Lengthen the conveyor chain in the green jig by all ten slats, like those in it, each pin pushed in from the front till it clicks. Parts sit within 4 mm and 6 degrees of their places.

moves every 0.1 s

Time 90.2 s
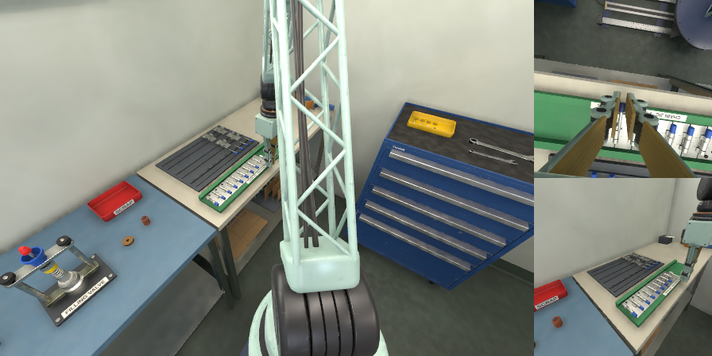C544 R505665448498600501444500417010e511479388

R506516498
R500511500
hold
hold
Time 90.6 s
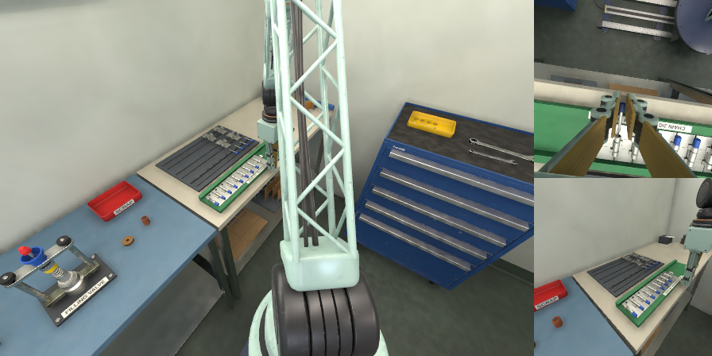C544 R506670448500600500445500417010e511482392

hold
R497500501500501500500
R494500503
R492500505
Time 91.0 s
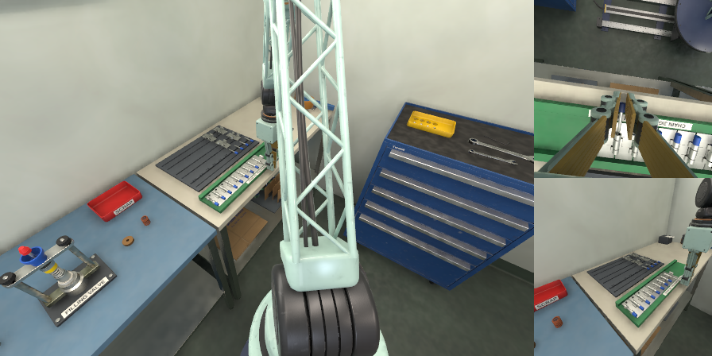C544 R505670448500600500444500417010e510482391

R492500506
R491500506
R492500506
R495500503
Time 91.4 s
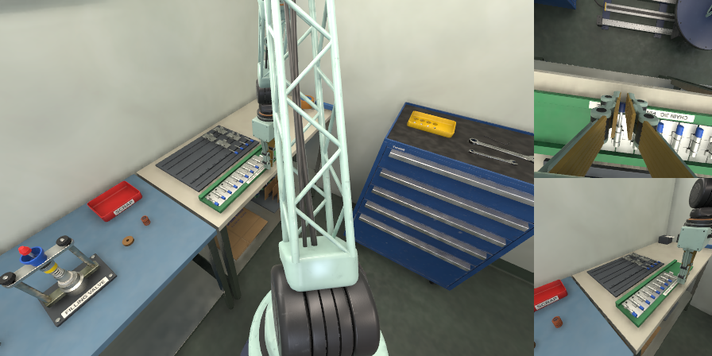C544 R501670451501600500444500417010e508483392

R499500501501500501500
R500500500
hold
R499500501
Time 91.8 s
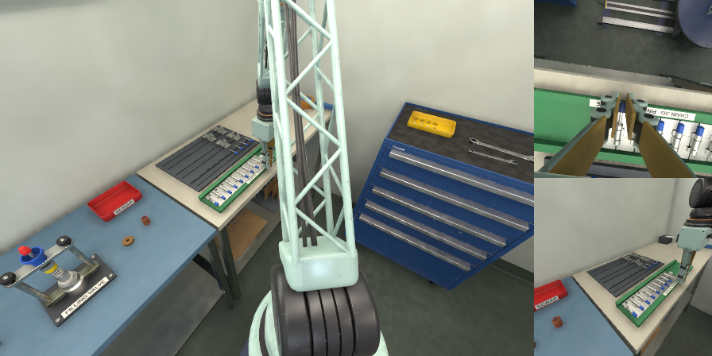C544 R501670451500600501444500417010e508483392

R495500504
R489500508
R486500510500499500500
R487500510500498500500
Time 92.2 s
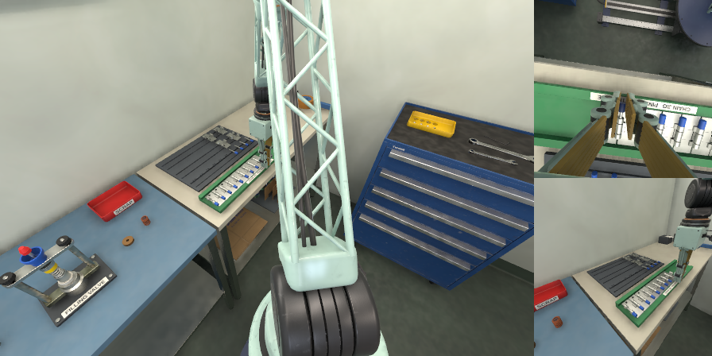C544 R497670453500600500444500417010e505484393

R491500507
hold
hold
R499500501
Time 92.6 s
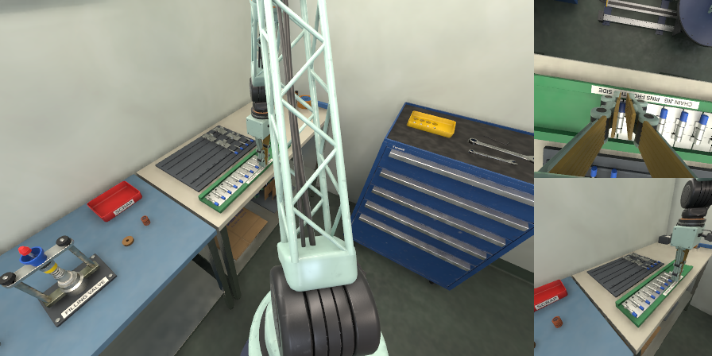C544 R496670455500600500445500417010e504484394

R500500501500500501513
hold
hold
hold
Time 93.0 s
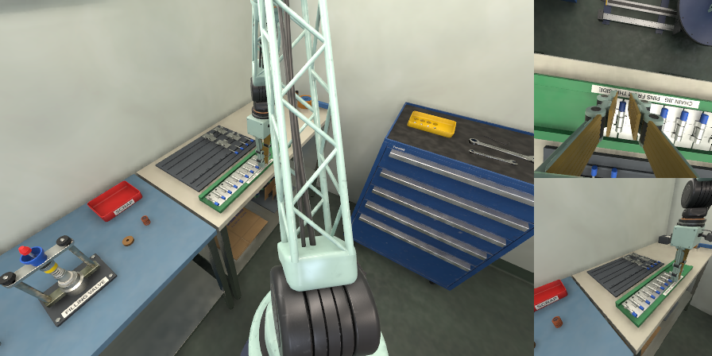C544 R496670455500600500445500417024e505484394

R500498500
R499489500500499500500
R496480502500496500531
R486481510500485500500
